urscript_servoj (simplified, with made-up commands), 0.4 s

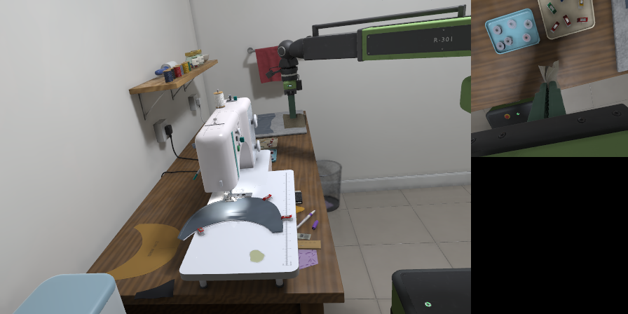R joints 38 187 0 -90 -36, 607 -435 891, 0 0 -100, -4 -100 0, 3. Torso joints 647. Camera 602 919 1253, 18 -92 -35, -98 -14 -15
servoj([0.6624, 0.187, -0.0001, -1.5711, -0.6273])
rq_move(248)
set_torso([0.647])

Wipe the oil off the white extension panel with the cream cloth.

rq_move(242)
set_torso([0.653])
